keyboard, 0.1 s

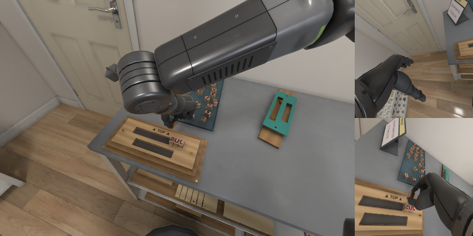R 4 318 267, 0 100 0, 56 0 83, 7, tips 16 30 124, 16 60 125, 6 44 64, -10 42 56, -22 41 51. L -380 128 114, 0 100 0, 20 0 -98, 96, tips 15 12 123, 21 -106 124, 4 -106 125, -13 -107 122, -28 -104 102. Base. Head -12 35. Camera 405, 4 75 66, 100 -5 0

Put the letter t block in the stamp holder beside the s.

R> a4 f5 s7 q4 x7
